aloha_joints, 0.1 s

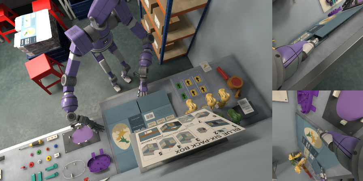R joints 42 53 2 54 115 -66 67, 551 -471 928, 59 80 15, 43 -15 -89, 29, tips 56 104 75, 27 143 97, 4 153 102, -18 145 97. L joints 66 23 -65 85 32 -41 25, 543 -38 776, 9 -18 -98, -79 59 -18, 30, tips 56 -104 74, 27 -143 97, 4 -155 100, -17 -146 96. Torso joints 436. Base. Camera 914 -305 2097, -30 17 -94, 66 75 -8
[1.151, 0.396, -1.141, 1.492, 0.566, -0.713, 0.431, 0.32, 0.056, -0.104, 0.074, 0.027, -0.143, 0.097, 0.004, -0.155, 0.100, -0.017, -0.146, 0.096, 0.726, 0.933, 0.027, 0.950, 2.010, -1.149, 1.177, 0.31, 0.056, 0.104, 0.075, 0.027, 0.143, 0.097, 0.004, 0.153, 0.102, -0.018, 0.145, 0.097, 0.436, 0.000, 0.000, 0.000]

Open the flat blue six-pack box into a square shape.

[1.174, 0.365, -1.160, 1.423, 0.608, -0.716, 0.402, 0.32, 0.056, -0.104, 0.074, 0.027, -0.143, 0.097, 0.004, -0.155, 0.100, -0.017, -0.145, 0.097, 0.734, 0.914, 0.018, 0.936, 2.001, -1.142, 1.164, 0.31, 0.055, 0.103, 0.075, 0.027, 0.143, 0.097, 0.004, 0.153, 0.102, -0.017, 0.144, 0.098, 0.436, 0.000, 0.000, 0.000]
